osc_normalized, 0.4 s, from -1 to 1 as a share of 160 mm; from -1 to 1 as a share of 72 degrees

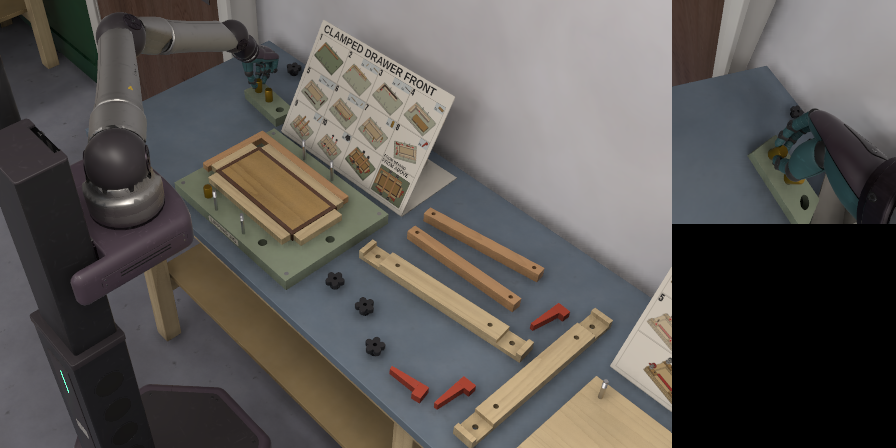R 664 403 58, 0 0 -100, 94 35 0, 12, tips 15 32 124, 24 58 125, 6 59 125, -10 40 59, -21 39 53. Base. Camera -437 -1155 1440, 46 53 -71, 75 -66 0

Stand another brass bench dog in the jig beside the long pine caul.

[-0.001, -0.002, 0.090, 0.000, 0.000, 0.000, 1.00, -0.006, 0.000, 0.000, 0.000, 0.000, 0.000, 0.000, 0.000, 0.000, -0.003, 0.005, -0.007, -0.002, 0.007, -0.007, 0.000, 0.000, 0.000]
